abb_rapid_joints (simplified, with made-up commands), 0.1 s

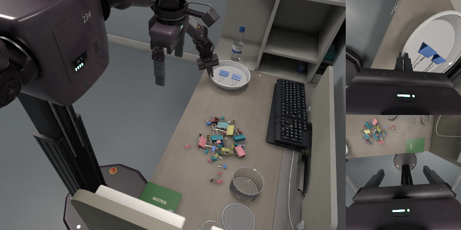R joints 164 7 -125 108 -39 63 -163, 376 12 1355, 0 0 -100, 0 -100 0, 110. L joints 32 65 -87 40 -19 16 17, 358 691 799, 26 14 -95, 85 43 30, 2. Torso joints 898. Camera 563 -461 1747, -23 62 -75, 93 36 1
T_ROB_R: MoveAbsJ [163.8,6.7,-125.4,107.6,-39.3,62.5,-163.0], v10, fine, tool0;
T_ROB_R: g_MoveTo 110.0;
T_ROB_L: MoveAbsJ [31.6,65.0,-87.4,39.7,-18.6,15.5,16.6], v10, fine, tool0;
T_ROB_L: g_MoveTo 2.2;
Set_torso [898.2];

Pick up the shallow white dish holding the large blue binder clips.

T_ROB_R: MoveAbsJ [163.8,6.8,-125.5,107.8,-39.3,62.5,-163.1], v10, fine, tool0;
T_ROB_L: MoveAbsJ [34.6,75.0,-86.2,53.1,-22.6,12.6,15.0], v600, fine, tool0;
T_ROB_L: g_MoveTo 0.0;
